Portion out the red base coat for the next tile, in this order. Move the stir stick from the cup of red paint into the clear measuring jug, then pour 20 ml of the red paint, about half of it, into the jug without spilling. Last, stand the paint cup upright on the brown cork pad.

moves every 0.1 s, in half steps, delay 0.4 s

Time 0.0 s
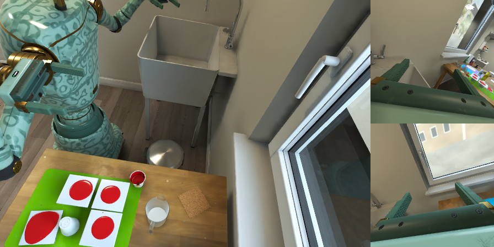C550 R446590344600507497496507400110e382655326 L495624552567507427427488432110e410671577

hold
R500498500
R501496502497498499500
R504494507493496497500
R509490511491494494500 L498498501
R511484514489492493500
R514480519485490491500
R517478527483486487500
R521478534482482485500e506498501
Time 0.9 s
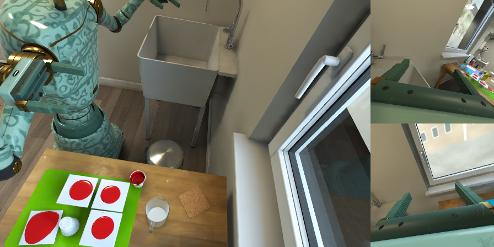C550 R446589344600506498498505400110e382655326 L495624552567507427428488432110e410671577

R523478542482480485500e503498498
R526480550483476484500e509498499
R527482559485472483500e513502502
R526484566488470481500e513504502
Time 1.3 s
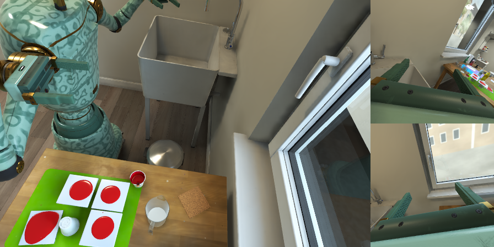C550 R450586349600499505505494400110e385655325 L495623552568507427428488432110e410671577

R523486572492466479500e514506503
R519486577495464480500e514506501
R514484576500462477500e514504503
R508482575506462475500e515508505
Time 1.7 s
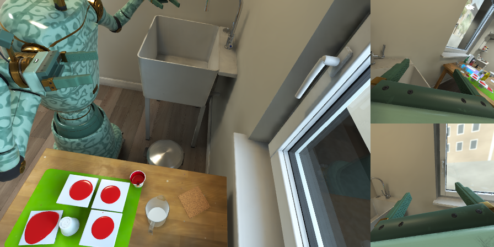C550 R456581359597489523521480404110e386654325 L495623552568507427428488432110e410671577

R504480571510462475500e517508504
R499478564517464473500e517506504
R496478551525468475500e515508505
R498478539530470477500e518508506
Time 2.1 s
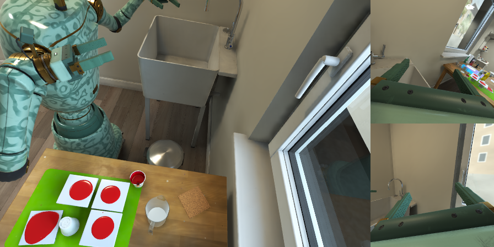C550 R460577377583474550543471414110e390655325 L495623552568507427428488432110e410671577

R501478525537474480500e518508506
R508482509542480484500e518508506
R514488496547486488500
R525500480548494494500
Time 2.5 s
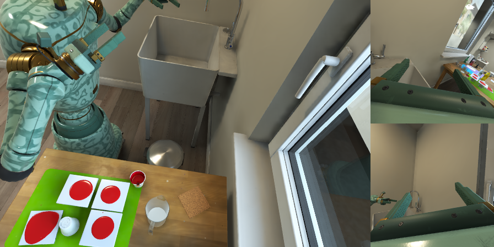C550 R461573388564456562556473422110e392655326 L495624552568507427428488432110e410671577

R533512470551502499500
R546528460552508508500e511502503
R558544453550514516500e512498500
R574564448547520530500e512490497
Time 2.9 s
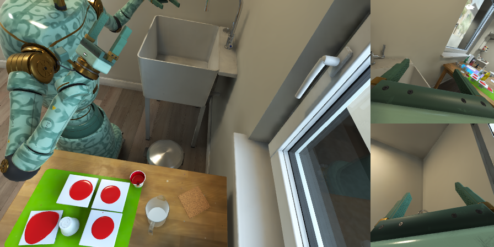C550 R463570391548431553566488425110e396657327 L495624552568507427428488432110e410671577

R586580449539522544500e514478492
R589590457526520554500e510468487
R582600461517518558500e507464484
R570608462512520561500e504462483
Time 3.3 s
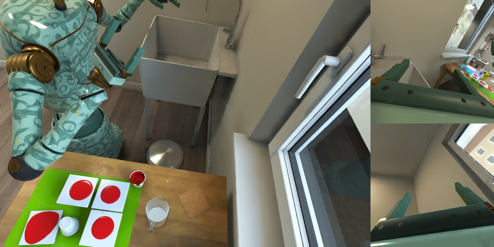C550 R475578382557420518560525424110e399657328 L495624552568507427428488432110e410671577

R558616457508522563500e502462485
R542622458502522564500e499462487
R527626455498522565500e497464488
R512626455495522564500e495466489
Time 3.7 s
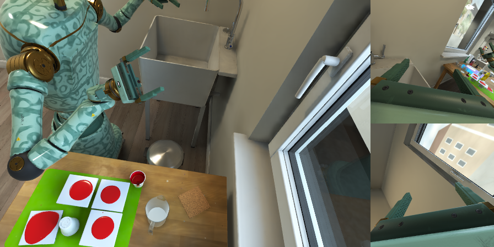C550 R492595374581442497536555425110e401652326 L495624552568507427428488432110e410671577

R496622455494520562500e495470491
R483616457493518561500e491474489
R471608457492516559500e492474491
R461598460492514556500e490478492
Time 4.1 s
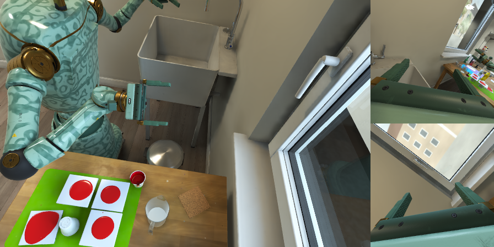C550 R502622365597485481495564424110e401645323 L495623552568507427428488432110e410671577

R454590463493512554500e489478493
R450578465495510550500e490480495
R450568468495508545500e491480496
R451558474496508543500e492488495
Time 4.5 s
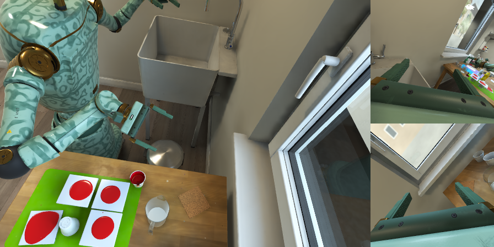C550 R499647355591526467458549423110e399639321 L495624552568507427428488432110e410671577

R451548478497506537500e494488499
R453540482497504533500e494488499
R460532485498504527500
R466526486499504524500
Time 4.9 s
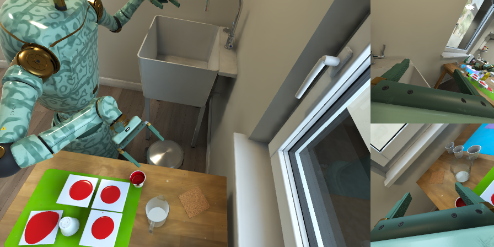C550 R489665348573555459439526425110e397634320 L495624552567507427428488432110e410671577

R473520491500502519500
R480514494500502512500
R486508497500500507500
R494502499
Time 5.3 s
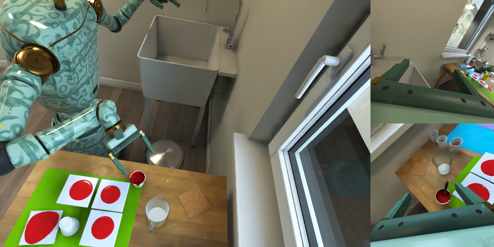C550 R478675343554571455432506427110e395632319 L495624552567507427428488432110e410671577

hold
hold
R501500494502512499487
R503504489503524498461
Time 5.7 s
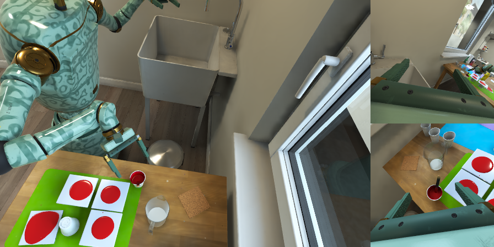C550 R475677342548575455431500428110e394631319 L495623552567507427428488432110e410671577

R506508482505536497500
R508510479508546498470
R509512476510548496500
R507514477507544496500
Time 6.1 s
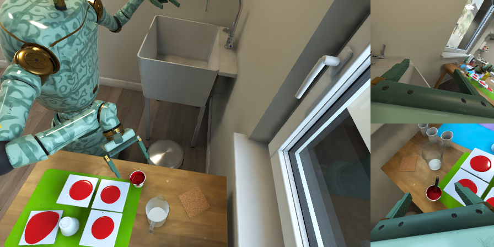C550 R475678341545576453427501432092e395632319 L495623552568507427428488432110e410671577

R505518478503528498500
R506520482502512499500
R503514489
hold
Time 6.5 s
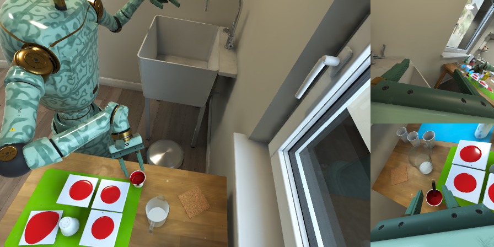C550 R476680336530578445409506459047e402636321 L495624552568507427428488432110e410671577

R499498498500500500500
R500498500
R502500499500500500489
R503510493
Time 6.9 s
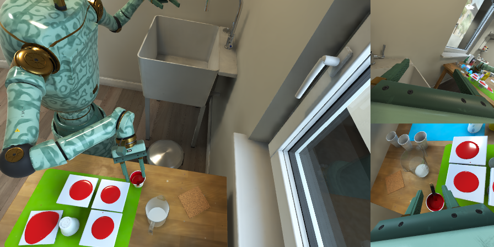C550 R477684333525579444405507468047e405638322 L495623552568507427428488432110e410671577

R505520485499502498483
R508528479
R508528479502502499481
R506524482
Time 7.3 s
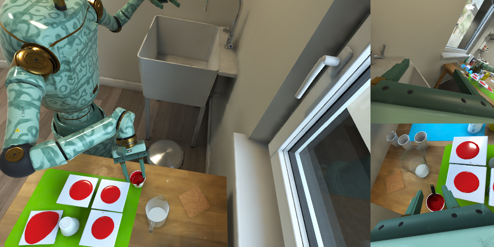C550 R478684333525579444405507468047e405638322 L495624552568507427428488432110e410671577

R506516487
R503508493
hold
hold
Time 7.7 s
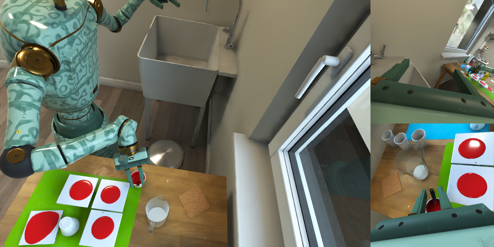C550 R480690329524579444405508470028e404640322 L495624552567507427428488432110e410671577

R498500501500500500472
hold
hold
hold
hold
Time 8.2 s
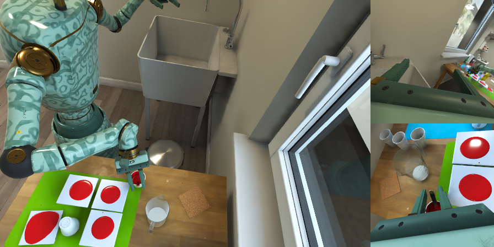C550 R480692327525579444405508470028e404640322 L495623552567507427428488432110e410671577

hold
R502482492497498499500
R505464485494496499500
R506448491489490497500e497478495
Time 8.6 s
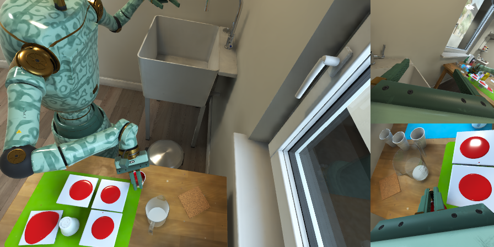C550 R480692328525579444405508470009e404641322 L495624552567507427428488432110e410671577

R508438502483484496500
R507438512481482495500
R507448515481482495500
R504470510488488496500
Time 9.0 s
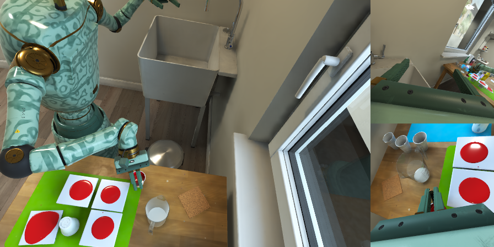C550 R481688326526578443405508468009e404639322 L495624552567507427428488432110e410671577

hold
hold
hold
hold
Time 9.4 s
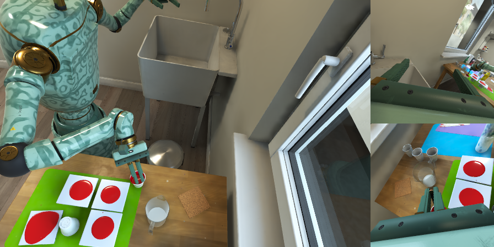C550 R482675328537568436411505455009e403636321 L495624552568507427428488432110e410671577

hold
hold
R510484489496496500500
R521466477490492499500
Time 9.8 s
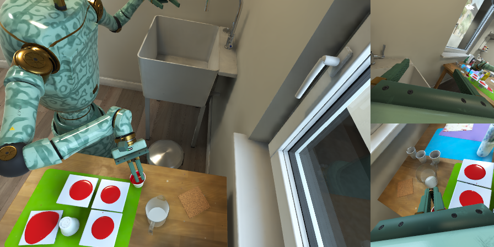C550 R482675328538567436412506454009e403636321 L495624552567507427428488432110e410671577

R532448468486488497500
R540438459482484494500
R544440449482484494500
R549448442485486495500
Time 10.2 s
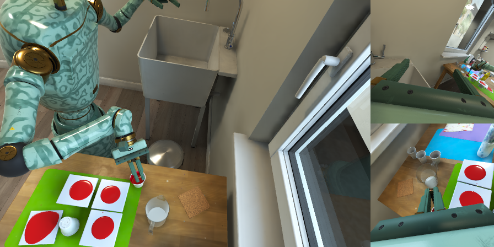C550 R483673327538566436412505453009e403635321 L495624552567507427428488432110e410671577

R550470432492492498500
R548494426494496499500
R535532446
R517570473
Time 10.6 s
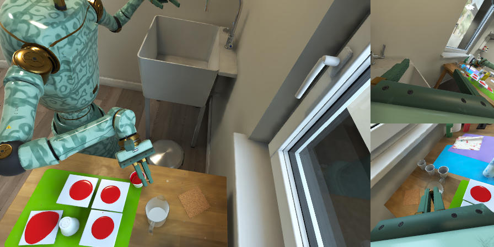C550 R492662318547558433417501444009e402633320 L495623552568507427428488432110e410671577

R503590493
R495596503
R493584507
R494568506
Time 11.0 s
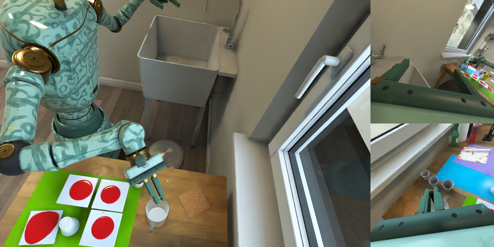C550 R502661305550555433420500440009e405634321 L495624552568507427428488432110e410671577

R496546505
R498532504
R497516502
hold
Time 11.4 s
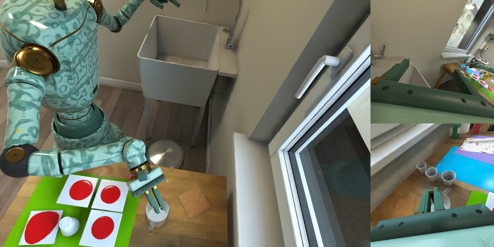C550 R502680304550554432420500440009e405640322 L495624552567507427428488432110e410671577

hold
R500498500
hold
hold
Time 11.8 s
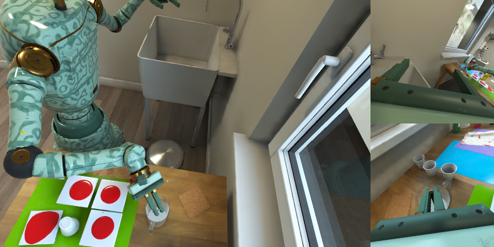C550 R501688305550554432420500441009e405642323 L495623552567507427428488432110e410671577

hold
R500496500
hold
hold
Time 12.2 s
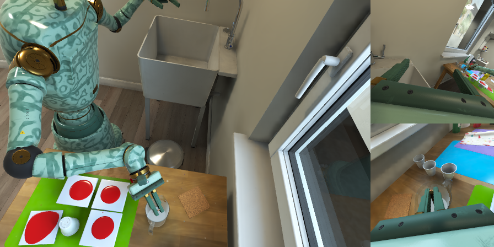C550 R501688305550554432420500441009e405642323 L495624552568507427428488432110e410671577

hold
R499500498500500500510
hold
hold
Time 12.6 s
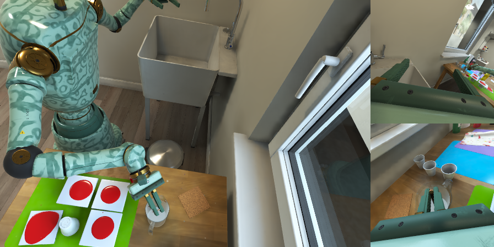C550 R501687305550554432420500441009e405642323 L495624552568507427428488432110e410671577

R498498501
R496486505
R492466510
R482456528503504501509
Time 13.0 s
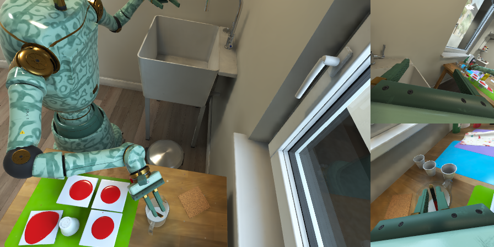C550 R501687305550554432420500441019e405642323 L495624552567507427428488432110e410671577

R468462555506510501500e501486497
R457482576509516504513e514498503
R450504587510522505500
R447520594510526505513
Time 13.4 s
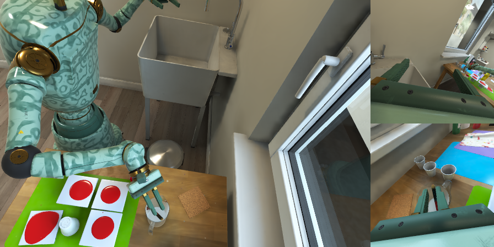C550 R500684306550554432420500441019e405641323 L495624552567507427428488432110e410671577

R448526595510526505500
R448528598513526506513
R448526598513526506500e554518528
R454528585510524505509e560488522
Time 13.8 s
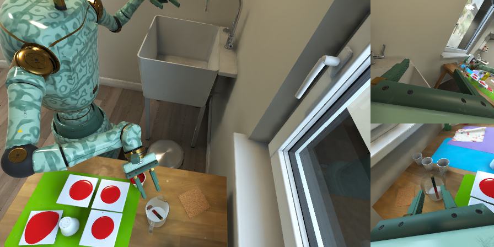C550 R492680321541559431414501449041e406641323 L495624552568507427428488432110e410671577

R464534560508520505500e553474517
R476538529507516503500e532480511
R488532500e508492502
R498520489e499498498
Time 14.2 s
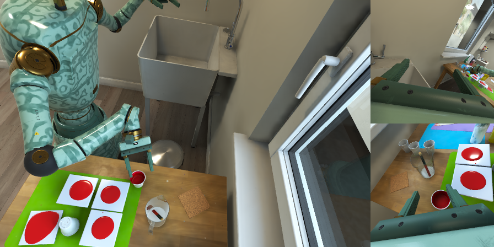C550 R480686341526567430406501467067e415647328 L495623552568507427428488432110e410671577

R502508492501500502500
hold
hold
hold
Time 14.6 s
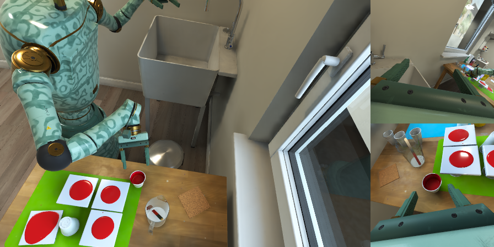C550 R475693349517570431403501477076e422644330 L495624552568507427428488432110e410671577

hold
hold
R498500501
hold
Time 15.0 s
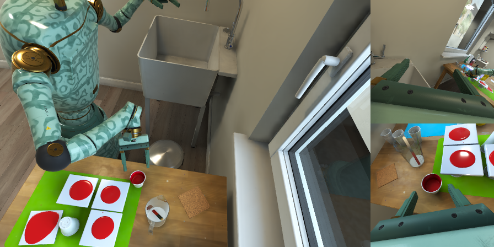C550 R476694348516571431403500477076e422644330 L495624552568507427428488432110e410671577

R498500501
hold
hold
R502514487
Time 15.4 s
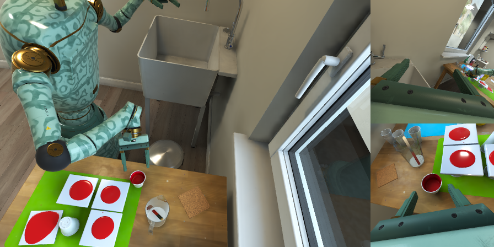C550 R475694348516571431403500477076e422644330 L495624552568507427428488432110e410671577

R506530475500500500497
R507538465
R507536465
R506528471
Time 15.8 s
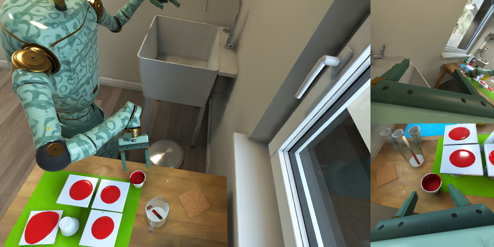C550 R476694348516571431403500477076e421644330 L495624552567507427428488432110e410671577

R504520479
R501512490
hold
hold
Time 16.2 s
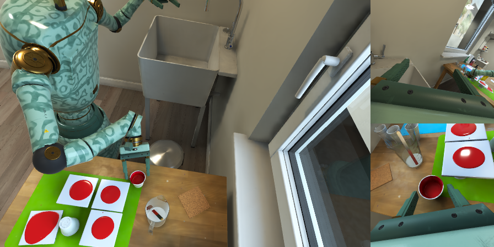C550 R477702341516571431403500478073e418647329 L495624552567507427428488432110e410671577

R500498500500500500497
R500498500500500500496
hold
R500500500500500500497
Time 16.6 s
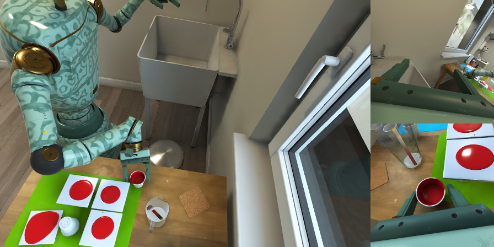C550 R478705339516571431403500477073e417648329 L495624552567507427428488432110e410671577

hold
R498498501500500500497
R498498501
R499498498500500500497
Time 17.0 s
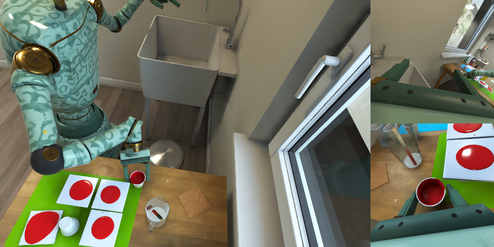C550 R478705339516571431403500477069e417648329 L495624552567507427428488432110e410671577

R499500498
R500500500500500500497
hold
R498498501500500500497
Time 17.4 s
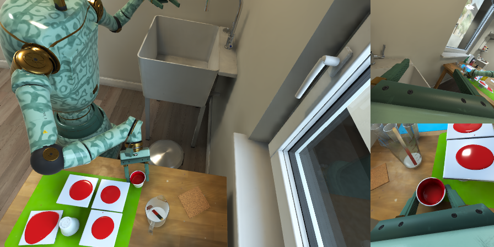C550 R478705339516571431403500477063e417648329 L495624552568507427428488432110e410671577

hold
R499500498500500500497
R500500500
hold
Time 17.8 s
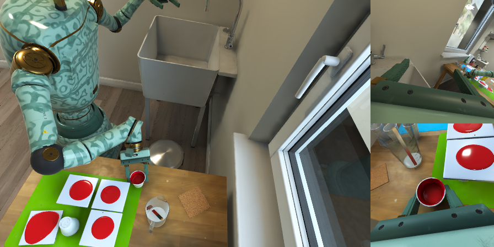C550 R478705339516571431403500477057e417648329 L495624552568507427428488432110e410671577

hold
hold
R498488504500500500497
R496474509500500500496
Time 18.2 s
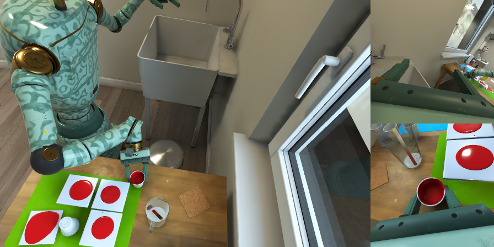C550 R478705339516571431403500477053e417648329 L495624552568507427428488432110e410671577

R497458514500500500509
R498446513500500500497
R503438505500500500509
R507438496
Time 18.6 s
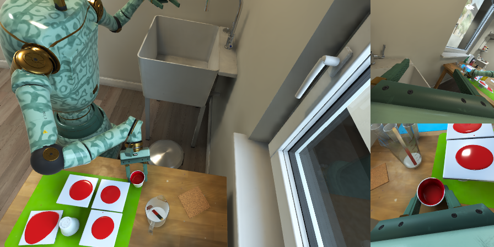C550 R477704339516571431403499477051e417647329 L495624552567507427428488432110e410671577

R506448491
R505462492
R504480495
hold
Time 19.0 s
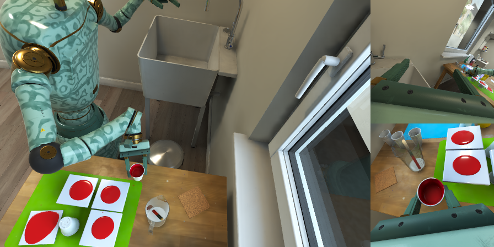C550 R477693341516571431403500477050e418643328 L495624552568507427428488432110e410671577

R500498500
hold
R502498499
R508492490504500500500
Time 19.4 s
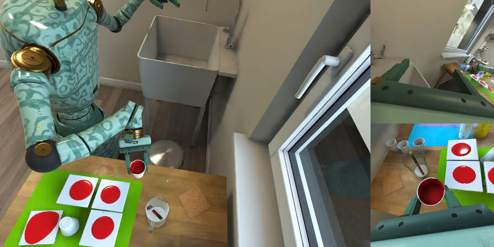C550 R479685340516571431403499477051e418640327 L495623552568507427428488432110e410671577

R515484479509498499500
R526474465516494499500
R536468455522492501500
R543470448524490501500
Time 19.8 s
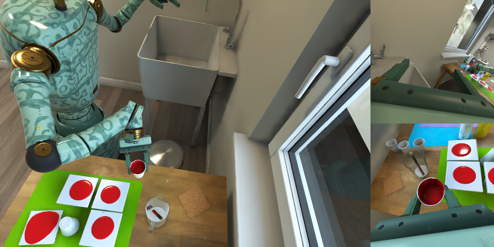C550 R479684340516571431403499477051e419640327 L495624552568507427428488432110e410671577

R547474443526488500500
R548480440528488499500
R547488443531490500500
R537494454532492502500
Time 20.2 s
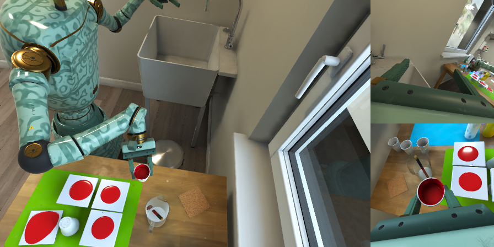C550 R484680333518578440404502474051e415637325 L495623552567507427427488432110e410671577

R523498469534494502500
R508500483534498502500
R500500493534500502500
R499500498535500504500
